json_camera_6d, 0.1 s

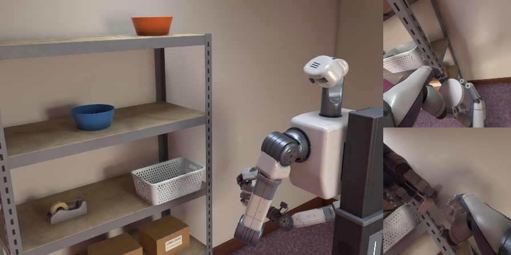R 240 327 1793, -99 -11 5, 11 -66 74, 42, tips 20 25 120, 22 92 123, 5 73 121, -14 73 120, -29 75 109. L 268 269 1751, 1 81 58, 88 27 -39, 66, tips 15 -6 124, 23 -88 125, 6 -87 125, -10 -43 56, -22 -42 51. Base. Camera 1562, -2 -96 -27
{"right": {"position": [0.240, 0.327, 1.793], "rotation": [0.045, -0.744, -0.666, 0.113, -0.659, 0.744], "gripper": 0.042, "thumb": [0.020, 0.025, 0.120], "index": [0.022, 0.092, 0.123], "middle": [0.005, 0.073, 0.121], "ring": [-0.014, 0.073, 0.120], "little": [-0.029, 0.075, 0.109]}, "left": {"position": [0.268, 0.269, 1.751], "rotation": [0.480, -0.516, 0.710, 0.877, 0.273, -0.395], "gripper": 0.066, "thumb": [0.015, -0.006, 0.124], "index": [0.023, -0.088, 0.125], "middle": [0.006, -0.087, 0.125], "ring": [-0.010, -0.043, 0.056], "little": [-0.022, -0.042, 0.051]}, "base": [0.000, 0.000, 0.000]}

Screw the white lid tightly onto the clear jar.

{"right": {"position": [0.240, 0.327, 1.793], "rotation": [0.045, -0.744, -0.666, 0.113, -0.659, 0.744], "gripper": 0.027, "thumb": [0.019, 0.054, 0.109], "index": [0.022, 0.085, 0.125], "middle": [0.005, 0.066, 0.119], "ring": [-0.014, 0.064, 0.118], "little": [-0.025, 0.073, 0.109]}, "left": {"position": [0.268, 0.271, 1.752], "rotation": [0.480, -0.516, 0.709, 0.877, 0.273, -0.395], "gripper": 0.051, "thumb": [0.016, -0.029, 0.122], "index": [0.022, -0.075, 0.124], "middle": [0.006, -0.076, 0.124], "ring": [-0.011, -0.042, 0.056], "little": [-0.022, -0.042, 0.051]}, "base": [0.000, 0.000, 0.000]}
